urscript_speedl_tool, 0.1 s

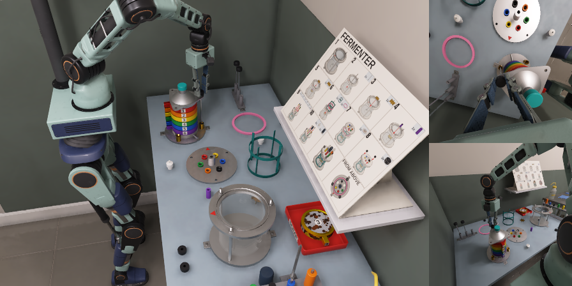R -56 859 1281, 0 100 -1, -72 -1 -70, 25. Base. Camera 1065, 0 67 75, 100 0 0

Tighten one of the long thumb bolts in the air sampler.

speedl(in_tool([-0.006, 0.001, -0.010, -0.01, -0.02, 2.20]), a=5)
rq_move(255)
set_base([0.000, 0.000, 0.00])
